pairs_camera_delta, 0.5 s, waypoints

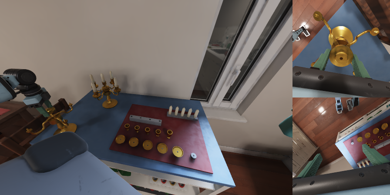R 250 57 107, 0 80 60, -86 -30 40, 110. L -557 76 556, -1 80 60, -40 -55 74, 58. Base. Head 30 36. Camera 589, 0 -80 -59

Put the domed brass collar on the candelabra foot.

R: position x=+0 y=+0 z=+0 | L: position x=+3 y=+6 z=+5 rotation rx=+0.0 ry=+0.7 rz=-0.1 grip=-10
